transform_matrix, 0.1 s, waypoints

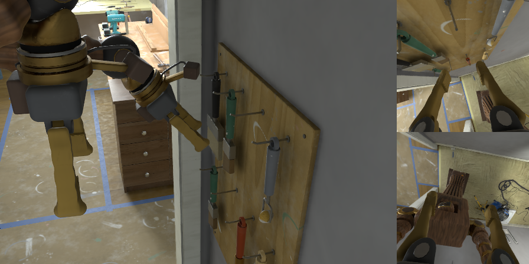R 362 -48 1581, 0 0 -100, 0 -100 0, 100. L 547 226 1463, 63 2 -78, 3 -100 -1, 55. Camera 436 -440 1846, 15 86 -49, 99 -17 0
right matrix: 1.000 0.000 -0.001 0.362 0.000 -1.000 -0.003 -0.048 -0.001 0.003 -1.000 1.581; gripper: 0.100
left matrix: 0.776 0.026 0.631 0.547 0.014 -1.000 0.025 0.226 0.631 -0.011 -0.776 1.463; gripper: 0.055

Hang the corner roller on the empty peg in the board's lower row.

right matrix: 1.000 0.000 0.000 0.363 0.000 -1.000 -0.002 -0.048 0.000 0.002 -1.000 1.581
left matrix: 0.700 -0.043 0.713 0.573 -0.031 -0.999 -0.029 0.188 0.714 -0.002 -0.701 1.444; gripper: 0.051
